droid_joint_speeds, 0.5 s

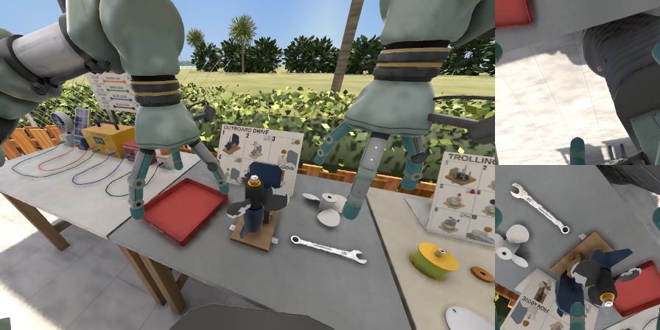R joints 126 35 -78 106 -106 143 115, 354 -151 372, 0 0 -100, -1 100 0, 142, tips 0 -81 147, 70 40 147, -70 40 147. L joints 126 37 -81 112 -100 134 -57, 350 158 341, 0 0 -100, 0 -100 0, 142, tips 0 81 147, 70 -40 147, -70 -40 147. Torso joints 257. Base. Camera 115 9 536, 85 9 -52, 10 -100 0

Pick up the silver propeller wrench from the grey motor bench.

[-0.11, 0.03, -0.19, -0.08, -0.08, -0.22, -0.71, 0.26, 0.000, 0.027, 0.000, -0.034, -0.021, 0.000, 0.034, -0.019, 0.000, 0.00, 0.00, 0.00, 0.00, 0.00, 0.00, 0.00, 0.26, 0.000, -0.026, 0.001, -0.033, 0.019, 0.001, 0.033, 0.019, 0.001, 0.000, 0.000, 0.000, 0.000]
